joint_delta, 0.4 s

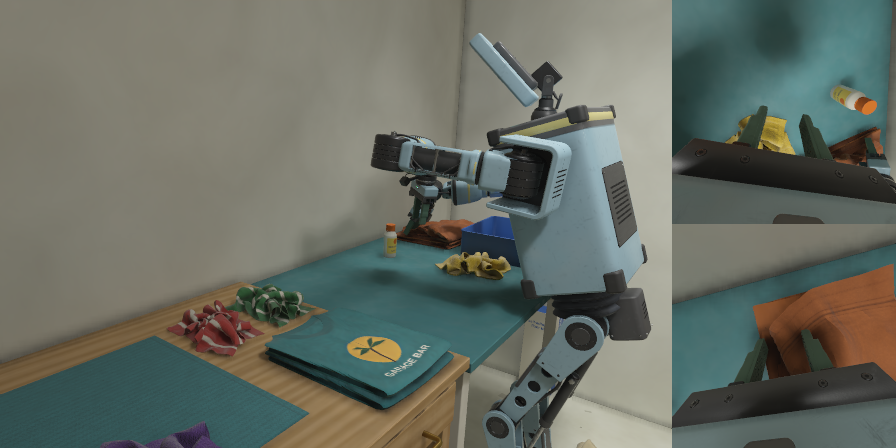R joints 77 38 -65 65 -127 58 27, 677 -345 844, 48 -1 -88, -1 -100 1, 48. L joints 115 17 -98 104 86 -79 -37, 443 5 995, 15 -5 -99, 80 -58 15, 46. Torso joints 467. Base. Camera -391 1504 1381, 60 -76 -24, -78 -62 2

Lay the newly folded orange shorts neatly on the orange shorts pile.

R499501500498501498497488 B500500500
